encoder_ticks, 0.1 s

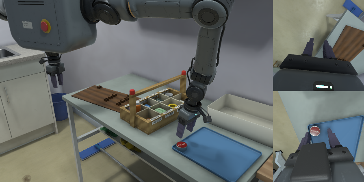R joints 37 96 -97 112 -26 -3 25, 191 -480 85, 6 20 -98, 95 -31 0, 60. L joints 78 72 -122 134 -59 -31 54, 234 310 147, -1 0 -100, 100 -2 -1, 34. Torso joints 564. Base. Camera -674 -751 666, 79 46 -40, 49 -87 -3
2466,3142,942,3319,1758,2013,2328,60,2941,2862,663,3571,1376,1700,2659,34,564,0,0,2048

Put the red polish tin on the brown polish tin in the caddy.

2446,3159,920,3311,1798,2031,2304,60,2941,2862,663,3571,1376,1699,2660,34,564,0,0,2048
